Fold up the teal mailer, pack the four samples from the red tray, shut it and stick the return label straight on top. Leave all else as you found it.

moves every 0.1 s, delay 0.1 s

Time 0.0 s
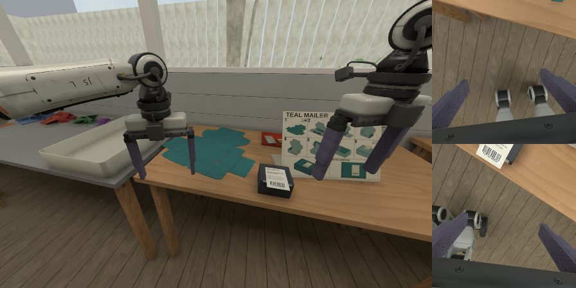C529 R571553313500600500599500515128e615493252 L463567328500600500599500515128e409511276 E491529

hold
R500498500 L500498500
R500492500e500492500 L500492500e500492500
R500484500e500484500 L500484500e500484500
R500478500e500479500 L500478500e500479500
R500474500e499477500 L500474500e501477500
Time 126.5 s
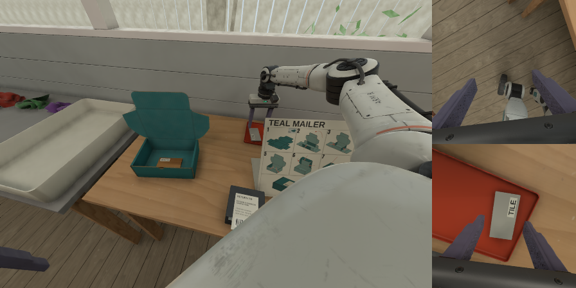C545 R552618402500600499400500502070e573531333 L401593245500600500553500585100e376521174 E464545

R500500500501500500500
R500500500
R500501499500500500496
R498509493
R497517488
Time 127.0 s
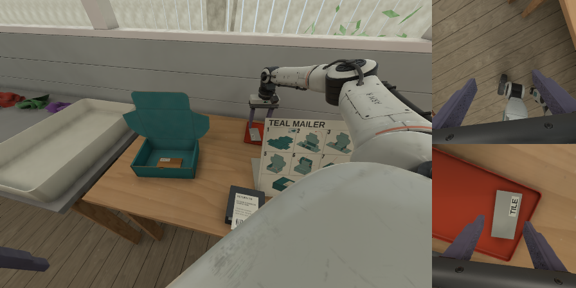C545 R552620401500600500400500502070e575531332 L401593245500600500553500585100e376521174 E464545

R499523490
R499525495
R499522499
R499516500
R500508500
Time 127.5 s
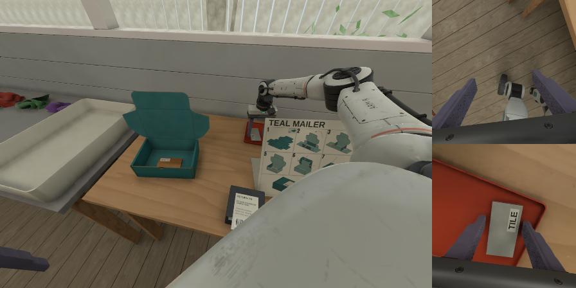C545 R552631398500600500400500502066e575535333 L401593245500600500553500585100e376521174 E464545

hold
hold
R500500500500500500460
R500500500500500500460
R500500500500500500460
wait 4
R501500500500500500460
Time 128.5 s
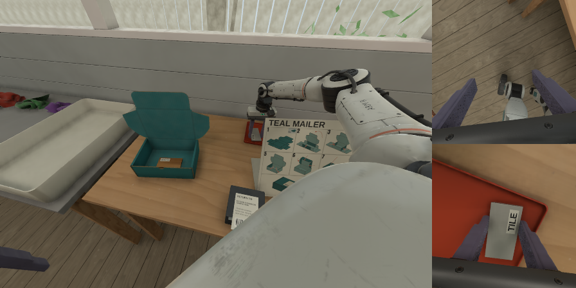C545 R551632398500600500400500502052e574536333 L401593245500600500553500585100e376521174 E464545

R500500500500500500490
R500500500500500500490
R500500500500500500490
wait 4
R497490500500499500500
R493481499500496500500
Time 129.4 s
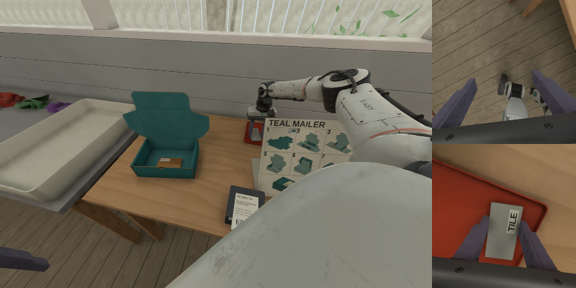C545 R551629398500600500400500501052e575535332 L401593245500600500553500585100e376521174 E464545

R482480497500490500500
R471484494500484500500
R466487492500482500500e491490503
R466488488500482500500e492489503
R467488483500482500500
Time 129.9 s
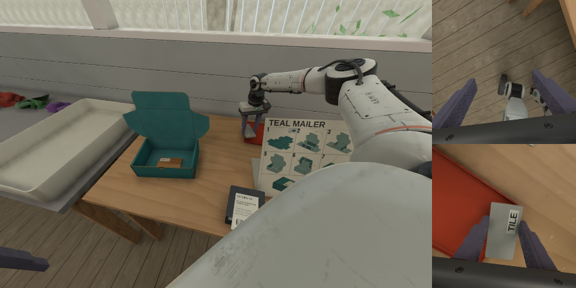C545 R537621394500600500403500474052e573529333 L401593245500600500553500585100e376521174 E464545

R468489479499481500500
R469490476499481500500
R470490473500482500500
R471490469500482501500
R471490466499482501500
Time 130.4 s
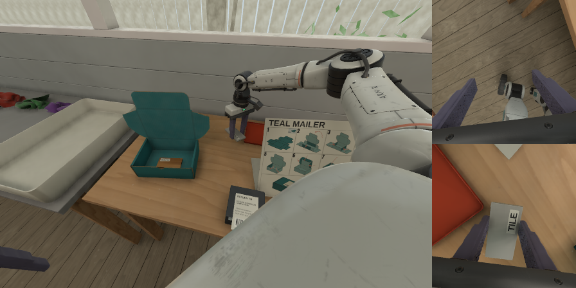C545 R518615379500600501421500439052e573525333 L401593245500600500553500585100e376521174 E464545

R472490463499482500500e499490499
R473490460499482500500
R473488458500482500500
R473486456500482500500
R473484456499483500500
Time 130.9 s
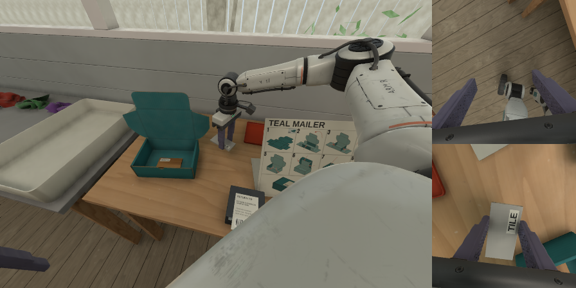C545 R505610358500600501443501418052e572521332 L401593245500600500553500585100e376521174 E464545

R473482458499484500500e486489502
R471480461499485500500e481485502
R468477466499486500500
R465478476499487500500
R464481487499489500500
